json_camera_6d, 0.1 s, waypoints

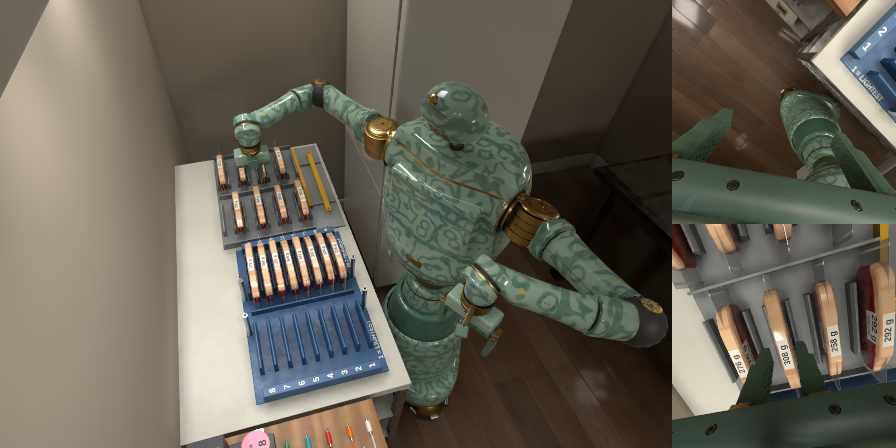R -275 -155 1496, 1 69 72, 97 -17 16, 26. L 290 247 988, 0 69 73, -70 -52 49, 110. Base. Camera 1131, 0 -69 -72
{"right": {"position": [-0.275, -0.155, 1.496], "rotation": [-0.234, -0.703, 0.672, 0.972, -0.173, 0.158], "gripper": 0.026}, "left": {"position": [0.290, 0.247, 0.988], "rotation": [-0.718, 0.507, -0.477, -0.696, -0.521, 0.495], "gripper": 0.110}, "base": [0.000, 0.000, 0.000]}

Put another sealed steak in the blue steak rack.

{"right": {"position": [-0.275, -0.156, 1.498], "rotation": [-0.242, -0.703, 0.669, 0.970, -0.177, 0.165], "gripper": 0.026}, "left": {"position": [0.289, 0.246, 0.989], "rotation": [-0.718, 0.506, -0.477, -0.696, -0.520, 0.496], "gripper": 0.110}, "base": [0.007, 0.020, 0.026]}
